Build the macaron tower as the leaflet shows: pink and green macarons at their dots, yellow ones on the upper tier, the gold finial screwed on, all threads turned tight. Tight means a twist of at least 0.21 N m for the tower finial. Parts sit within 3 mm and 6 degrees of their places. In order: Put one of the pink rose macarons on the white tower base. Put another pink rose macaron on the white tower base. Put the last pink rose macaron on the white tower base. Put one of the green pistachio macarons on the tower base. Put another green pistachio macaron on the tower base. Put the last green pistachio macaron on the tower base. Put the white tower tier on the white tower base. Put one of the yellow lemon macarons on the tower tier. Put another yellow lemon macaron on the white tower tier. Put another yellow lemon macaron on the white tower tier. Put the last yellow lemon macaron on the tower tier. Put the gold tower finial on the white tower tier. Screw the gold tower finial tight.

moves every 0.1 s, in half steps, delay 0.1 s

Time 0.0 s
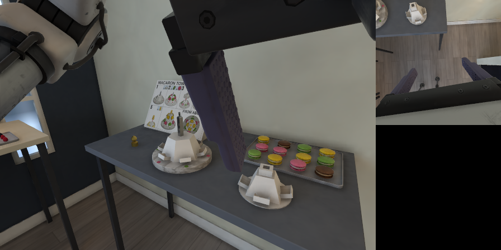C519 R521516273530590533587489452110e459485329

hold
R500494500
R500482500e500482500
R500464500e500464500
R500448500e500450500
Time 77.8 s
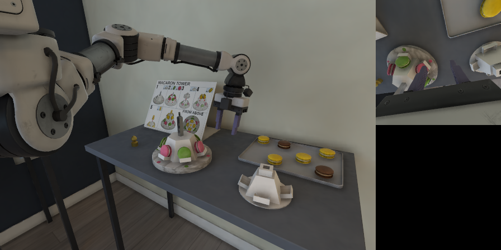C519 R534564410487599499576510436056e454488398

R552490398528486473500e508500500
R548488397528486473500e520508500
R544486396528486473500e533506496
R539488402525486474500e544502492
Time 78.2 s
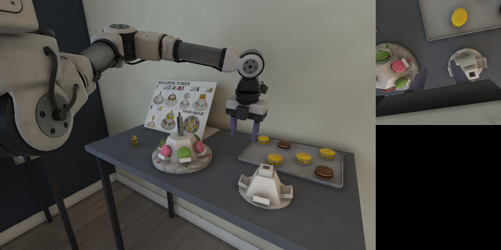C519 R544562390504598519583507445056e455488398

R535492411521488475500e552518494
R529502422516492481500e552522494
R523514435511494486500
R514528458
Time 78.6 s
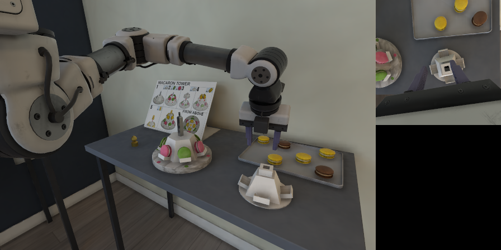C519 R551561372517592535588501453056e465491397

R508534481
R503528496
R500518502
R500508500
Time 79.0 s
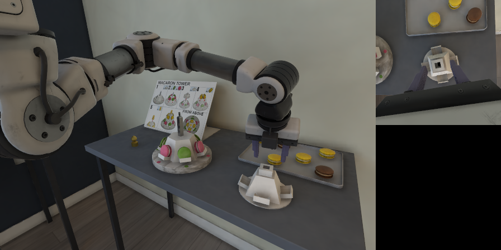C519 R553566366519591538589500455056e471493396

hold
hold
hold
R498508502
R496518501
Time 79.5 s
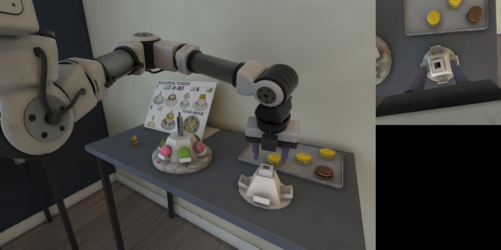C519 R553567366519591537589500454056e471494396

R493532503
R495538503
R497538504
R501530504
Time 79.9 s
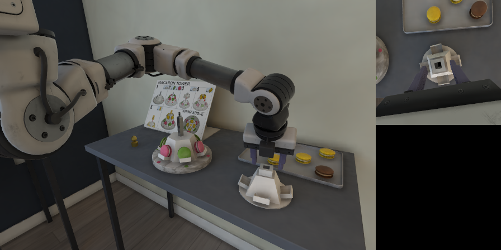C519 R552573367519591537589500454056e471497397

R502520502
R502514502
hold
hold
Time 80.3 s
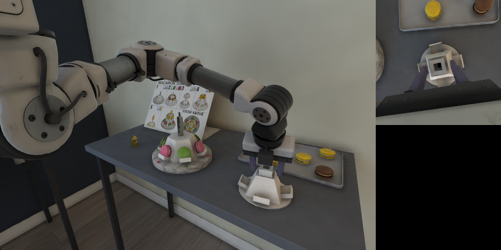C519 R552577367519591537589500454056e472499397

hold
R500500500500500500468
hold
hold
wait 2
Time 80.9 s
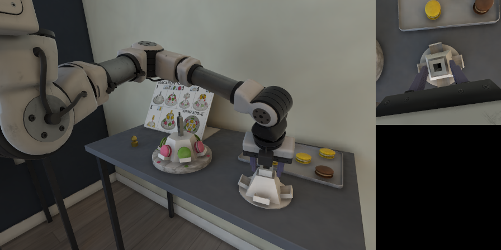C519 R552578367519591537589500454046e472499397

hold
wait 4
R500496500
R500488500
R500474500
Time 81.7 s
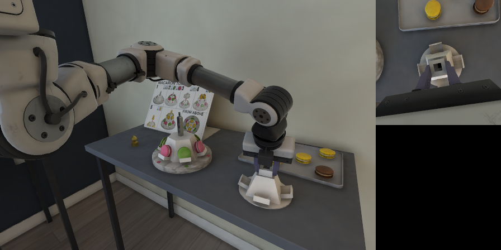C519 R552577367519591537589500454033e472499397

R495462503
R481446515
R462436529500502500500
R440434546500508500500
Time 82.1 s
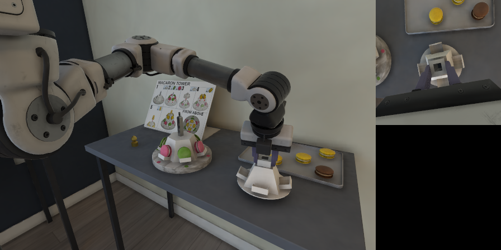C519 R550569369519591537589500454033e469496397

R426438555500512500500
R421440560500516500500
R421440560500518502500
R424438559500518502500
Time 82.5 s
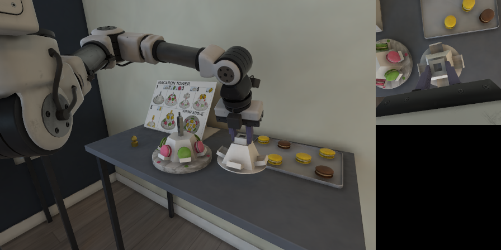C519 R536557380523591535584500446033e446488399

R424434559500518502500
R426430557500518500500
R428428556500518500500
R431426552500518500500
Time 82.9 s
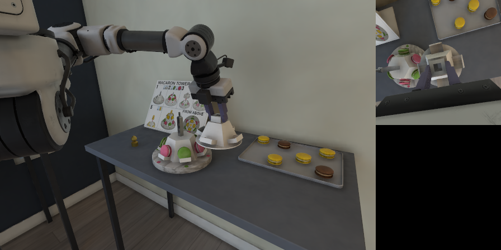C519 R520543391527591532576500436033e420485395

R433426550500518500500e412516469
R438432547500516500500
R443442544500514500500
R445456543502512500500
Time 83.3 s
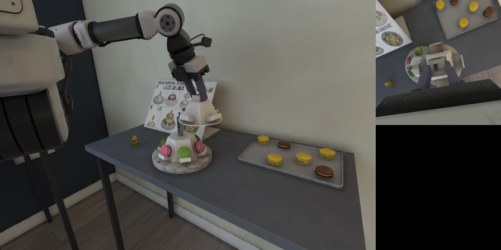C519 R507529400531591528568499427033e402488388

R450470539502508500500
R459490533500504500500
R470504527
R480510519
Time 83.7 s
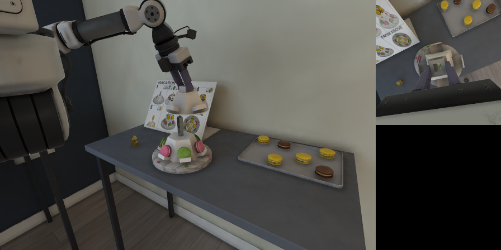C519 R498524408533591527564500423033e392491384

R488506510
R495502503
hold
hold
R496500509
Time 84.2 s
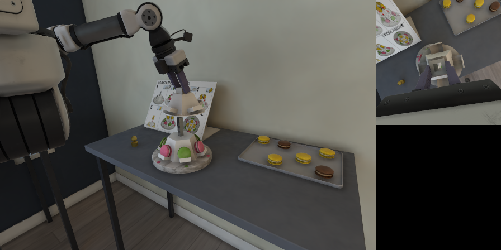C519 R496525410533591527564500423033e390493383

R492500519
R488502532
R484502542
R483502546
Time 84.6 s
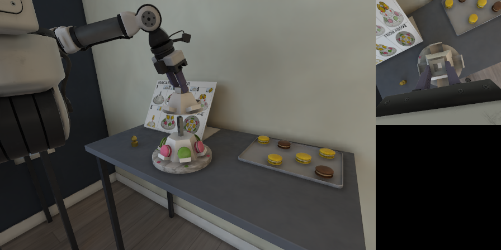C519 R494526414533591527564500423033e389494383

R484502540502498500500
R488504530
R490508522
R493510513
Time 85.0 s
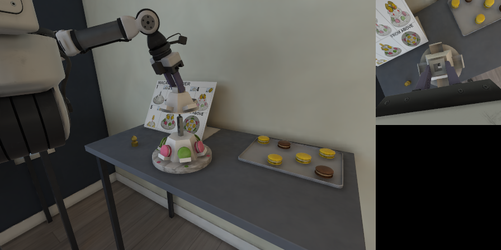C519 R492526422532590528565500424033e389496383

R497510506
hold
hold
hold
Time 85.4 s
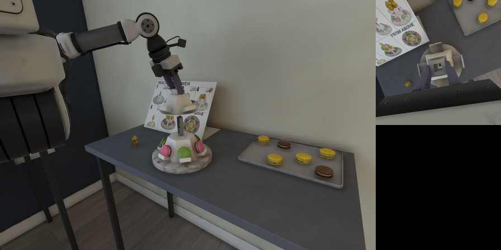C519 R491528423532590528565500424033e388497382

hold
R502502500
R502508502
R502516502
R500522502
R500526500
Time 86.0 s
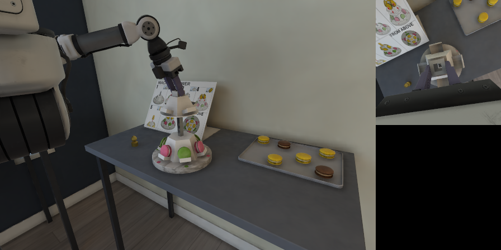C519 R491530423532590528565500424033e388498383

R498528500
R498528500
R498530500
R500534500
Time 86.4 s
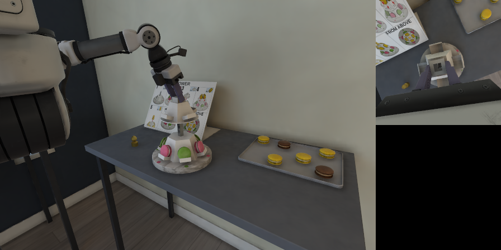C519 R491536423532590528565500424033e387501383

R500542500
R500548500
R500548498
R500542498500502500500
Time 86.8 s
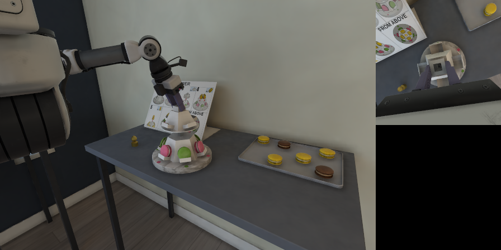C519 R491545423533590528565500424033e386504383

R500536500
R500526500
R500520500
R498512500
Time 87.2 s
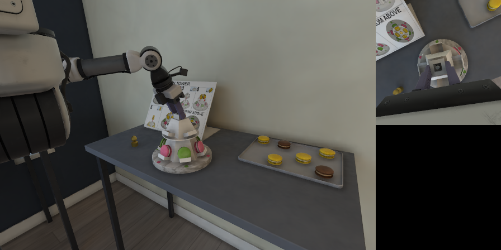C519 R491551423533590528564500424033e386508383

R498510500
R500508500
R500506500
hold
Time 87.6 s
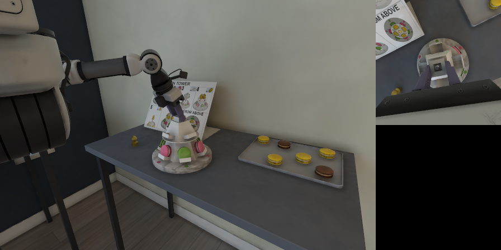C519 R491553423533590528564500424033e386509383

hold
R500502500500500502522
hold
hold
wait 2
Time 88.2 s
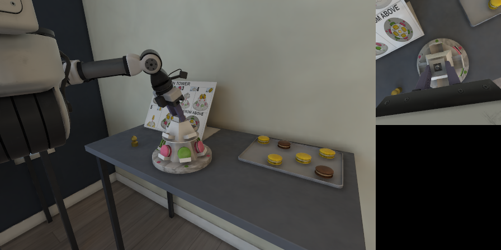C519 R491553423533590528565500424033e386510383

hold
R502502498500500500500
hold
R500498500
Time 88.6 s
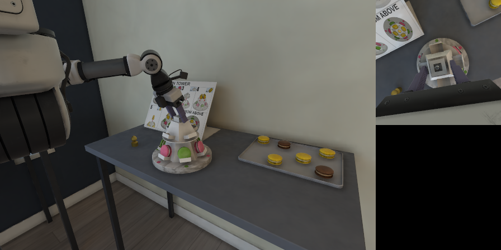C519 R491554423533590528565500424055e386509383

R500492502
R500482500
R500470500
R504452501e506484503
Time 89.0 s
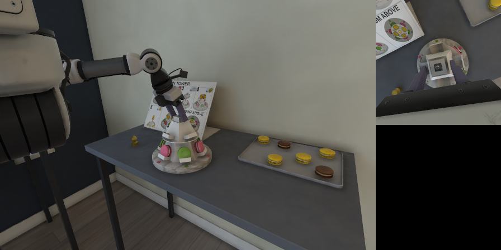C519 R491552423533590528565500424055e386509383

R507430503
R534436504500496500500
R573464504500490500500
R604498497500486500507
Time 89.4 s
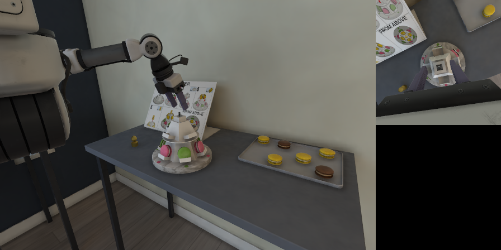C519 R493541424532590528565500424055e389503385

R614516491500482502500
R613524485500480500500
R610528480500480500500
R608534478500480500500
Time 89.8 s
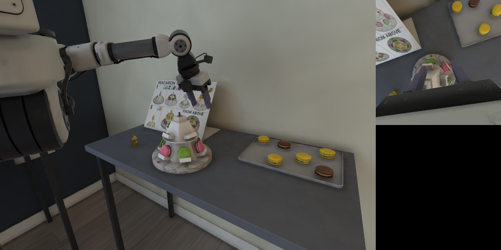C519 R515542423528591531573500432063e409498395

R606538475500480500500
R605540471500482498500
R603544471502482498500
R599548470502480498500
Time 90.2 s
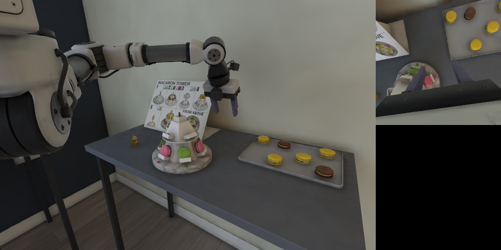C519 R536550418523591534582500443062e433497401

R598552468502480498500
R594554467502482498500
R592558467502484498500
R583560469500488498500
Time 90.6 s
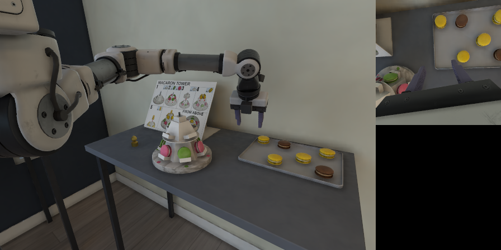C519 R556560412519591537589500455062e456501401

R575560471500492500500
R561558477
R551554479
R535550488
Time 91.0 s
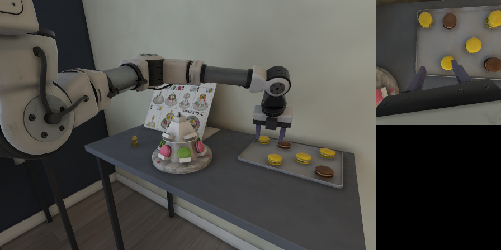C519 R571572406516591539592501461062e474508398

R522544494
R510534500
R504522501
R502510500
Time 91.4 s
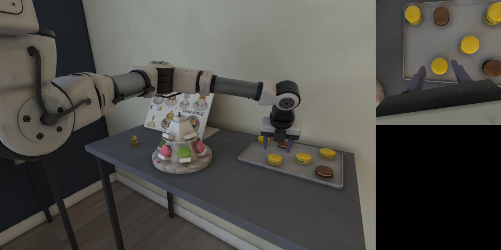C519 R577581405516591539592500461062e479513396

R500504500
hold
hold
hold
R500506502
